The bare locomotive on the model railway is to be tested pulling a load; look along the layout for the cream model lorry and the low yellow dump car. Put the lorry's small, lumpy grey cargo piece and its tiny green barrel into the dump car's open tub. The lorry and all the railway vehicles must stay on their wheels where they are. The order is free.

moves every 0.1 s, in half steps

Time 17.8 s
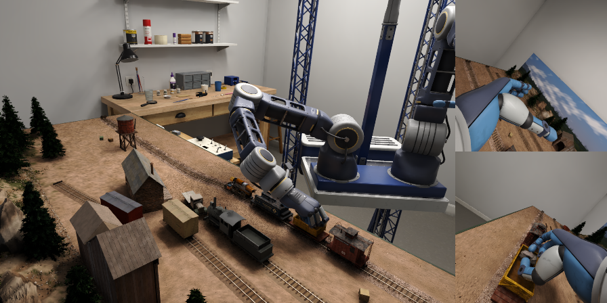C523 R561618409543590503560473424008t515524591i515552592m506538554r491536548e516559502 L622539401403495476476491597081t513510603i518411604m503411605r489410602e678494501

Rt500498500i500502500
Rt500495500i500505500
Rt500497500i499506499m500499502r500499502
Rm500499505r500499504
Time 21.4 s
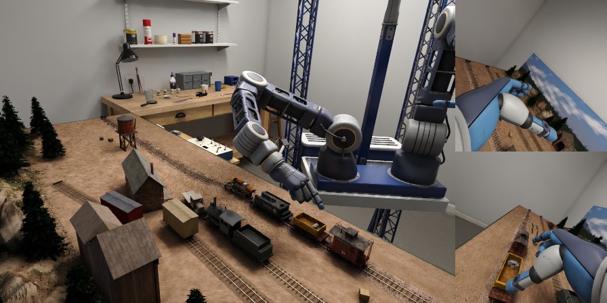C523 R554603413547588497545473415056t513492604i512586604m505537562r492534555e521551513 L622539401403495476476491597081t513510603i518411604m503411605r489410602e678494501

R449492528504518495500t500515501i500485501
R426490541504534492500t500511500i500489500
R409492551506550488500t500511500i500489500e529484577
R398494556507560485500t500513500i500489500e538478579
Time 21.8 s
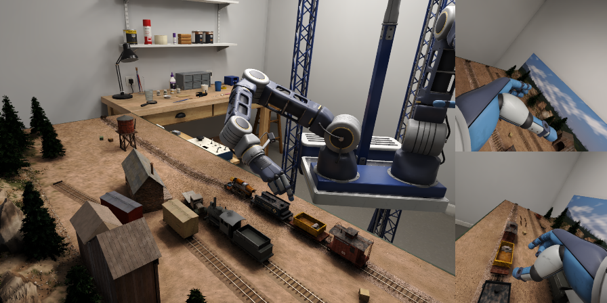C523 R539601420551585488522474406028t513511605i513566606m505537562r492534555e525549526 L622539401403495476476491597081t513510603i518411604m503411605r489410602e678494501

R393496560509564484500t500511500i500495500e540480572
R393500560509564484500t500505500i500494500
R395504559509564484500t500504500
R396508558510566486500t500503499i500494499
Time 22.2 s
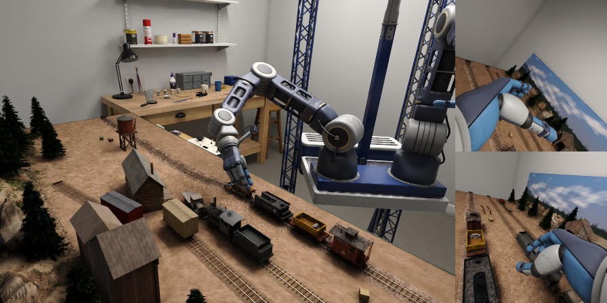C523 R515601432550580468472481406015t513520605i513559606m505537562r492534555e533545539 L622539401403495476476491597081t513510603i518411604m503411605r489410602e678494501

R397512559510566486500t500501500i500498500
R397516559509564484500t500501500
R398520556509564484500
R404524552510562486500
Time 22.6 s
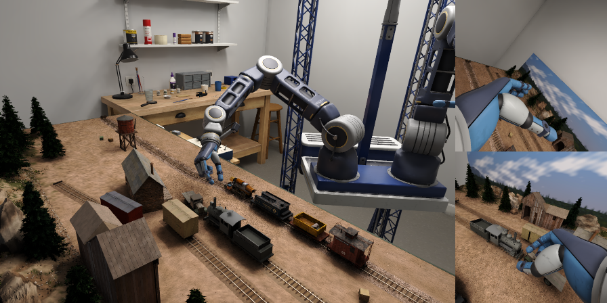C523 R492605444540578451429493430012t513522605i513557606m505537562r492534555e539539542 L622539401403495476476491597081t513510603i518411604m503411605r489410602e678494501

R418526547508548490500
R434524538505532494500
R454520525502518496500
R473512514
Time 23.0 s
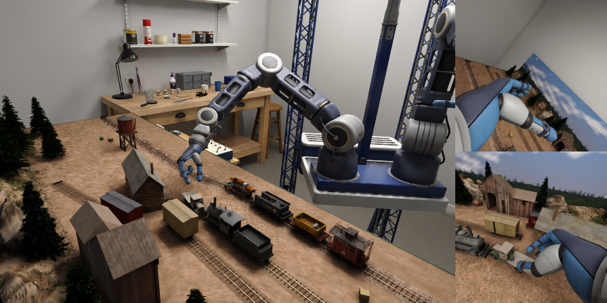C523 R476610452531578445412500452012t513522605i513557606m505537562r492534555e538538540 L622539401403495476476491597081t513510603i518411604m503411605r489410602e678494501

R490506507500502500500
hold
R501498502
hold
R502500499
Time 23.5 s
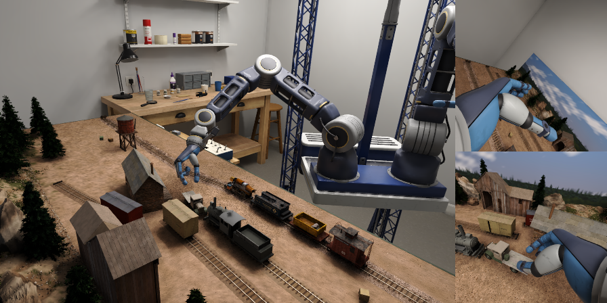C523 R475611453530578445412501453012t513522605i513557606m505537562r492534555e537539540 L622539401403495476476491597081t513510603i518411604m503411605r489410602e678494501

R508504490
R513512481
R518516470
R519518467
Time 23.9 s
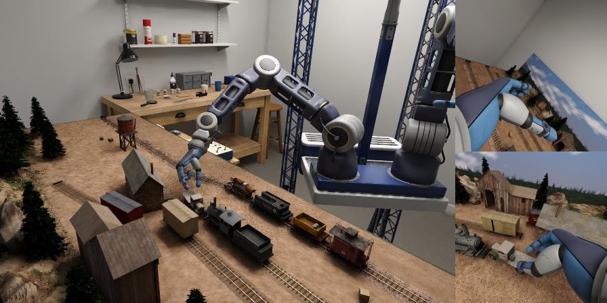C523 R477614449530578445412500453012t513522605i513557606m505537562r492534555e535540538 L622539401403495476476491597081t513510603i518411604m503411605r489410602e678494501

R517518471
R512518482
R508514490500500503500
R505510497
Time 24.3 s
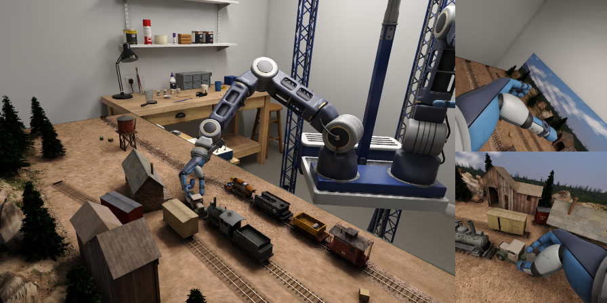C523 R479618444530578445412500453012t513522605i513557606m505537562r492534555e533542536 L622539401403495476476491597081t513510603i518411604m503411605r489410602e678494501

R503504500500500500500
hold
hold
Rt500506500i500494500
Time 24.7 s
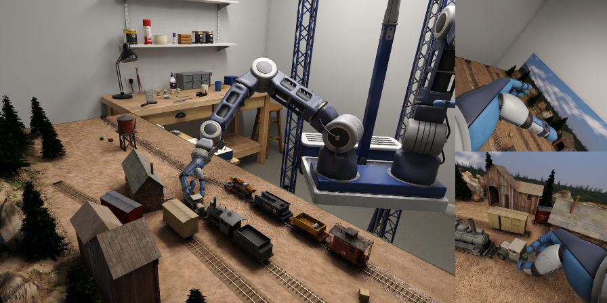C523 R480619444530578445412500453012t513522605i513557606m505537562r492534555e533542536 L622539401403495476476491597081t513510603i518411604m503411605r489410602e678494501

hold
Rt500506500i501493500
Rt500506500i501493500
Rt500505500i501493500
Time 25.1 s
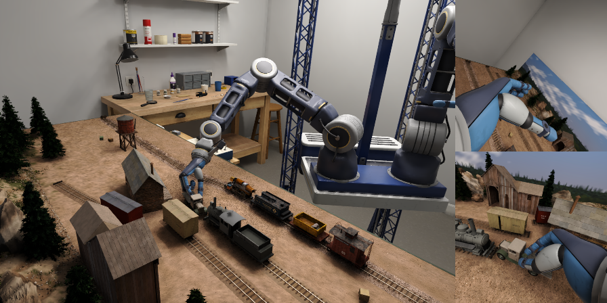C523 R480619444530578445412500453002t513529605i513550606m505537562r492534555e533542536 L622539401403495476476491597081t513510603i518411604m503411605r489410602e678494501

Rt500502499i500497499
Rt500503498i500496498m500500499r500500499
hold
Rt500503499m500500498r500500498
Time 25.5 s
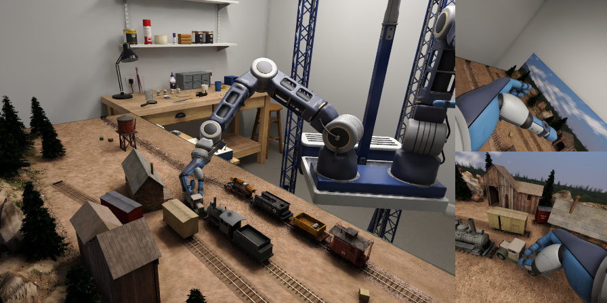C523 R480619444530578445412500453002t513529604i513549606m505537561r492534555e533542536 L622539401403495476476491597081t513510603i518411604m503411605r489410602e678494501

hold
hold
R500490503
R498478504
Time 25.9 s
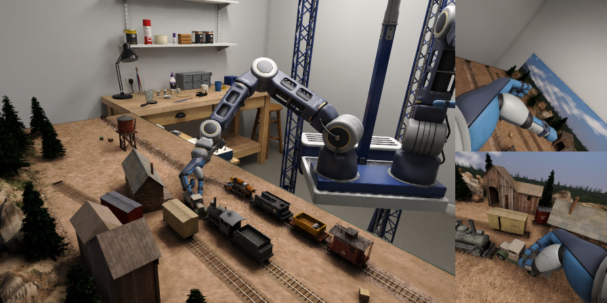C523 R480618444530578445412500453002t513528605i513548606m505537560r492534553e533542536 L622539401403495476476491597081t513510603i518411604m503411605r489410602e678494501

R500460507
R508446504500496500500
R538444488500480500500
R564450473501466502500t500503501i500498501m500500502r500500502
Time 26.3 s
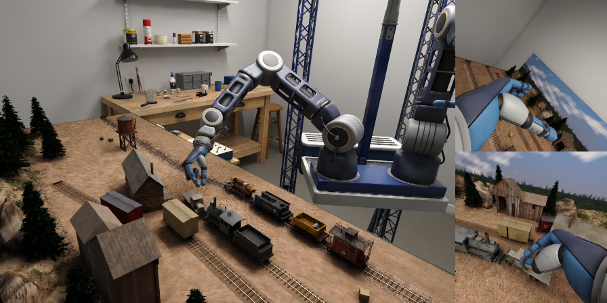C523 R485607442535578448417500444000t513531604i514546605m505537560r492534553e537535536 L622539401403495476476491597081t513510603i518411604m503411605r489410602e678494501

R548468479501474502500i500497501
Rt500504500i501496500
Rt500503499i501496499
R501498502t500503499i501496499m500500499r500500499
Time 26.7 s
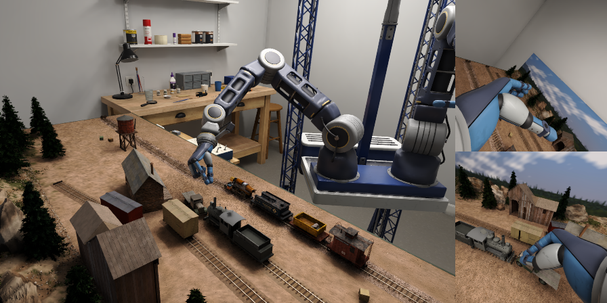C523 R489604440538579451422500438000t513534605i514544606m505537562r492534555e538534535 L622539401403495476476491597081t513510603i518411604m503411605r489410602e678494501

R498500504t500501499i500499499
R491502508500502500500t500495500i499506500m501500500r500501500
R480508516500508500500t500490500i498514501m500500501r500500501
R472514522500512500500t500490500i499511500
